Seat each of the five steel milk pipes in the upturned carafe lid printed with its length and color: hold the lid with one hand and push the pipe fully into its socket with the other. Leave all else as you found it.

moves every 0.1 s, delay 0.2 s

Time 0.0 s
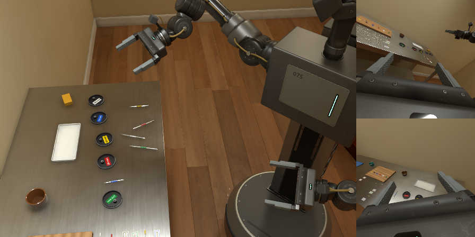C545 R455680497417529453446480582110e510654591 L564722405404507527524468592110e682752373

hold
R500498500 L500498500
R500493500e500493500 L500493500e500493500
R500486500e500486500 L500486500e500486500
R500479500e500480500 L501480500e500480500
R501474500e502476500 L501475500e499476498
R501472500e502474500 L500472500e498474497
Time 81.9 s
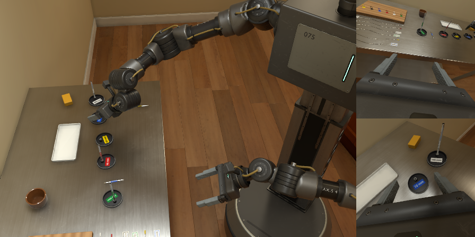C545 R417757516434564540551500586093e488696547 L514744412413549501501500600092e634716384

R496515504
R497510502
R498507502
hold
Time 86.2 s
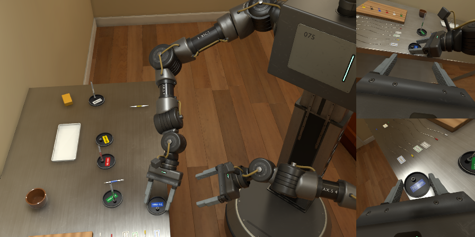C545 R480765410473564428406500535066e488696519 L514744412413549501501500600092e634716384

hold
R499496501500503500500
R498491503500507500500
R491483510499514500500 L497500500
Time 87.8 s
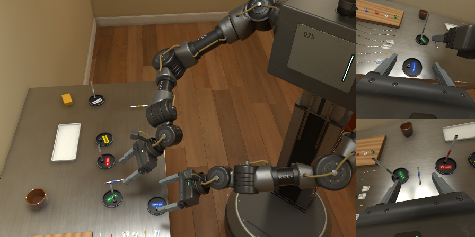C545 R450755438425563481476501597081e491703521 L483753412413549501501500600092e606708403

hold
hold
R505499501500500500460 L499503500
R510498502500500500460 L497507500
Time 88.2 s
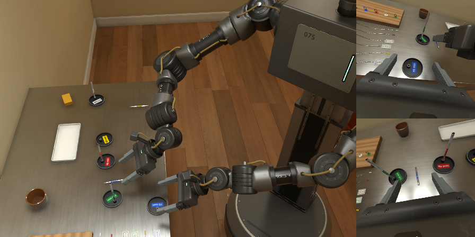C545 R449756439424563484479500598081e492704520 L482754412413549501501500600092e605708404

R513499503500501500460 L495514500
R510503503500501500460 L493518500
R496512499500500500467 L493519500
R482520496500500500500 L494515500
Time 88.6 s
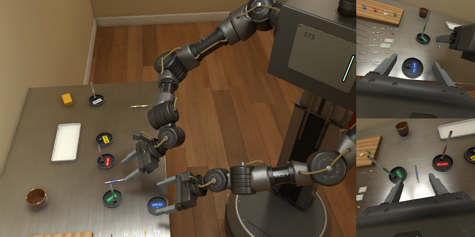C545 R452755439424563484480500598060e493706521 L481757412413549501501500600092e603708407

R478521496 L496512499
R484519497 L498507499
R491514498 L499503500
R496509499
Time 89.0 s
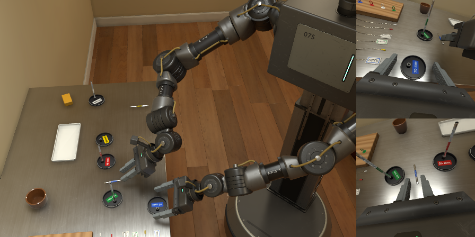C545 R448762439424563485480500598027e491703518 L479764412413549501501500600092e598706415

R499504500
hold
R500500500
hold
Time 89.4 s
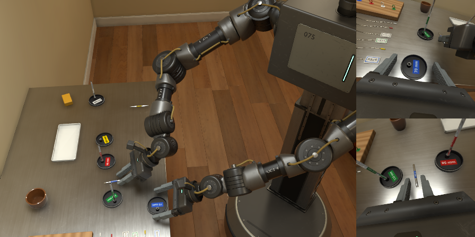C545 R445766438424563485480500598027e491702516 L479764412413549501501500600092e597706416

hold
R500500500500500500473 L500500500500500500467
hold
hold
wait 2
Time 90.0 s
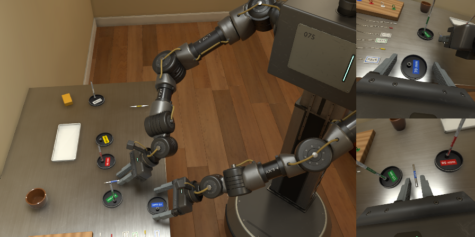C545 R445766438424563485480500598017e491702517 L478764412413549501501500600088e597706416

hold
hold
L501500499500500500492
hold
hold
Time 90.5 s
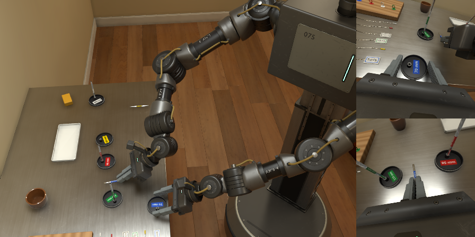C545 R445766438424563485480500598005e491702517 L478764412413549501501500600065e597706416

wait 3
R501497500
R501493499499501500500
R503487496491502497500
R506483494482504494500 L500501500
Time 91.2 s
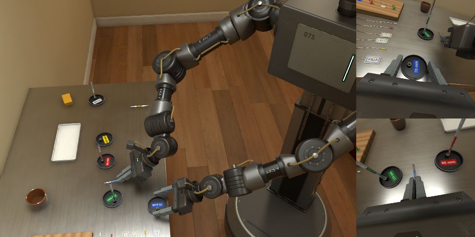C545 R445766438424563484480500598005e491702517 L479764412413549501501500600065e597706416

R509481491473506489500e496501524
R512482488469507484500e499504525
R514483486467508480500e502508523
R516483485468509477500
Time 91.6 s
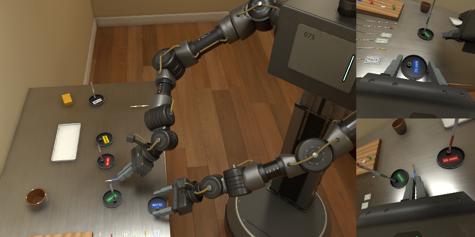C545 R448760436428564475486522596005e490702522 L479764412413549501501500600065e597706416

R517485485471510475500
R517486484474510473500
R519488483477510471500
R520488483479511469500
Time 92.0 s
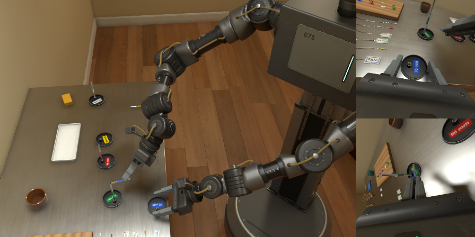C545 R454753430443568454511562578005e492706530 L479764412413549501501500600065e597706416

R521490484482512468500
R521490484485512466500
R521491484489512465500
R521492484492513466500
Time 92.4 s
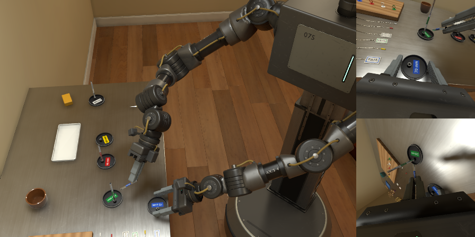C545 R461748424464571440548569554005e495710528 L479764412413549501501500600065e597706416

R522494484495513466500
R523496485498514465500
R523497485501514465500e497486472
R523500485504513468500e493480476
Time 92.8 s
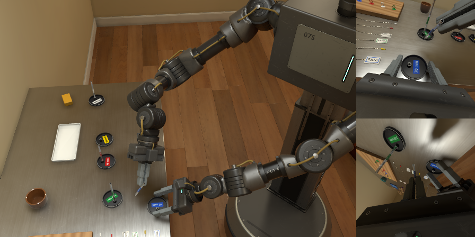C545 R470745418487575435583544534005e496711519 L479764412413549501501500600065e597706416

R518504487504510477500e494483483
R515508489503506487500e499492488
R510510493501502495500
R506510495
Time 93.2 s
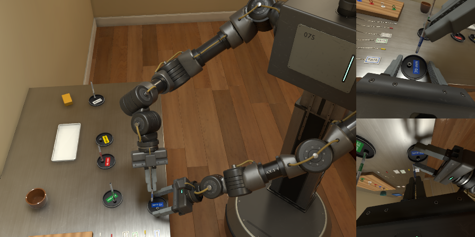C545 R478745412508577437598504518005e495705510 L479764412413549501501500600065e597706416

R502509498
R500506499
hold
hold
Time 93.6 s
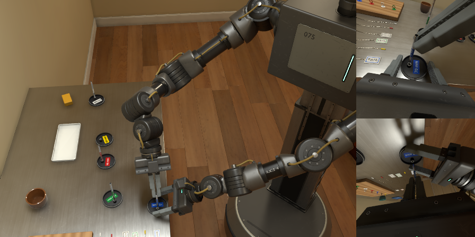C545 R481749410511578438599500516005e496705508 L479764412413549501501500600065e597706416

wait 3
R500502500
R500504500
R500505500
R500505500
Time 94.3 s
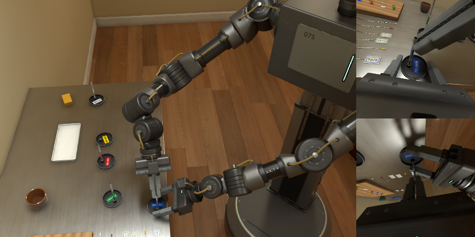C545 R481750410510578438599500516005e496706508 L479764412413549501501500600065e597706416

R500505500
R500505500
R500505500
R501505500
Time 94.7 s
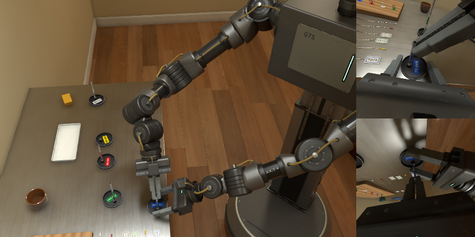C545 R481752410511577438599500516005e496706508 L479764412413549501501500600065e597706416

R501503500
R500501500
hold
hold
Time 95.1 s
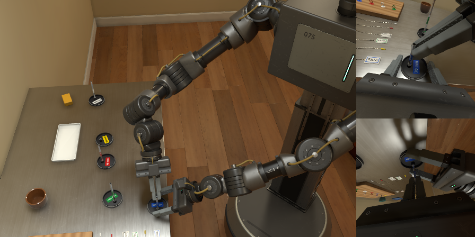C545 R481753410510577437599500516005e497707509 L479764412413549501501500600065e597706416

R500500500501500500510
hold
hold
hold
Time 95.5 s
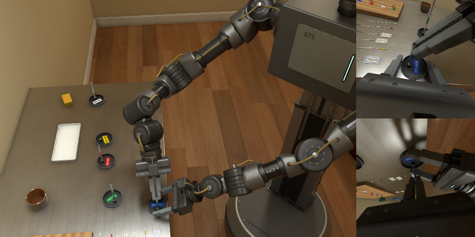C545 R481753410511578438599500516006e496707508 L479764412413549501501500600065e597706416

R501500498
R501500495
R501500494
R501499494
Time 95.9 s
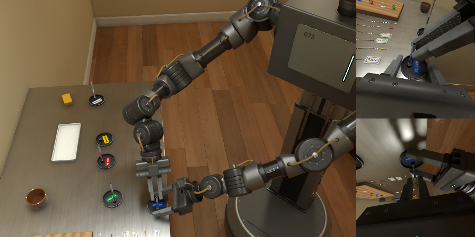C545 R481753409511578438599500516015e496707508 L479764412413549501501500600065e597706416

hold
hold
hold
R499500500499500500485
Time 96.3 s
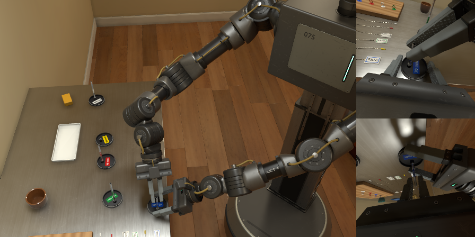C545 R482753408511578438599500516015e497706506 L479764412413549501501500600065e597706416

hold
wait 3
R500502500
R500504500
R500506500
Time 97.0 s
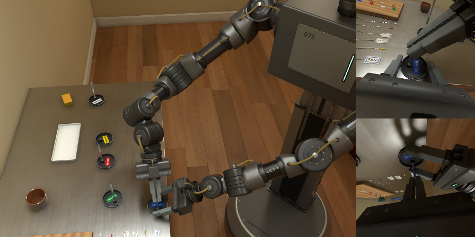C545 R481753408511577438599500516005e497706506 L479764412413549501501500600065e597706416

R500508500
R500510500
R501512500
hold
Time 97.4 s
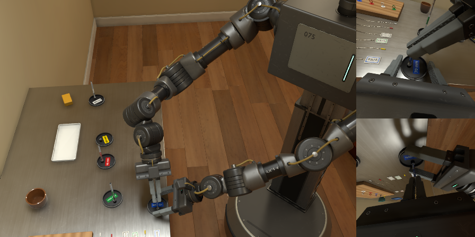C545 R481753408511577437599500517005e497707507 L479764412413549501501500600065e597706416

hold
R500505501
R500502501
R500500501
R500499501
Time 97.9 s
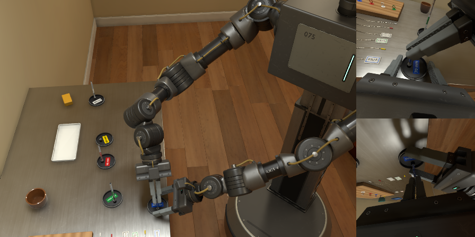C545 R481754407511577437599500516005e497707507 L479764412413549501501500600065e597706417

R500498501
hold
L500501500500500500500
hold
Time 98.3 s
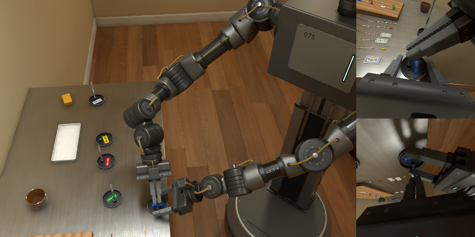C545 R481754408510577438599500516005e497707507 L478764412413549501501500600065e597706416

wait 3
R501497500
R501497500500500500500
R501497500
hold
hold
